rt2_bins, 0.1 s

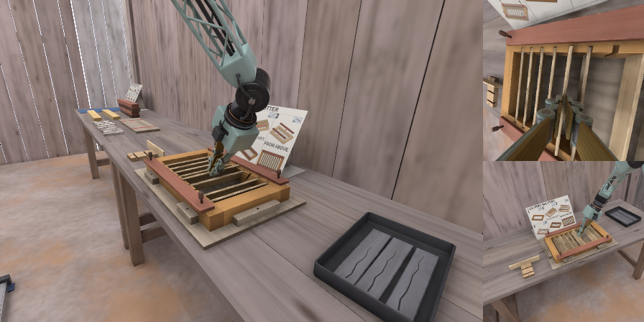R 939 104 70, 0 57 -82, 0 -82 -57, 6. Camera 526 -575 388, 58 74 -34, 79 -61 3

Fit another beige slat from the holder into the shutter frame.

0 129 130 125 128 128 129 255
